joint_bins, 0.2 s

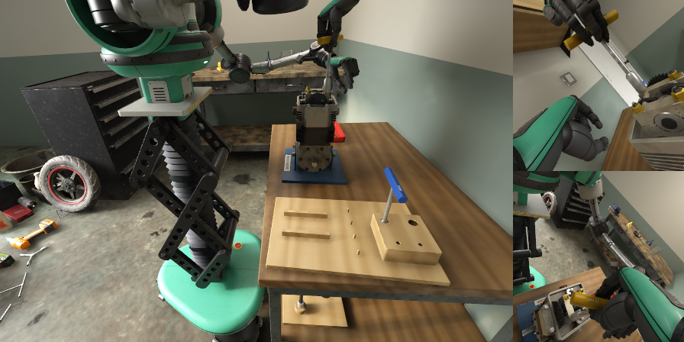R joints 92 11 -78 66 121 -87 -67, 444 78 1176, -2 1 -100, -56 83 2, 0, tips 17 36 123, 19 46 119, 4 51 118, -11 44 111, -33 115 94. L joints 22 36 -14 91 99 -56 -62, 536 157 1043, 30 -51 -81, -37 72 -59, 7, tips 15 -32 124, 15 -63 125, 6 -44 74, -10 -40 66, -22 -39 60. Torso joints 376. Base. Camera 313 -736 1242, -11 85 -51, 99 9 -6

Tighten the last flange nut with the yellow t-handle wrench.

127 143 126 155 117 154 169 0 129 127 128 128 128 128 128 130 131 127 133 133 128 128 128 128 128 128 128 128 128 128 18 128 128 128 128 128 128 128 128 128 128 128 128 128 128 128 128 128 128 128
